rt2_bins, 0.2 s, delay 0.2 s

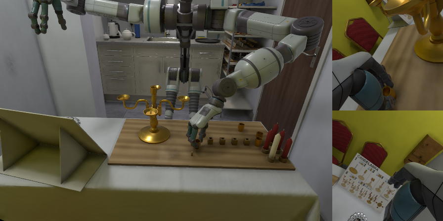R 604 -509 486, 0 0 -100, 100 0 0, 119, tips 21 -14 152, 30 130 154, 6 130 155. L 691 124 51, 0 0 -100, -79 62 0, 19, tips 21 -38 152, 33 -76 154, 9 -78 154. Base. Camera 1419 96 565, -88 -14 -46, -16 99 1

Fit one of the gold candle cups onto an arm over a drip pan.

0 128 128 128 128 128 128 0 128 128 128 128 128 128 128 128 128 128 127 143 128 128 132 247 128 128 128 128 128 128 128 128 128 128 128 128
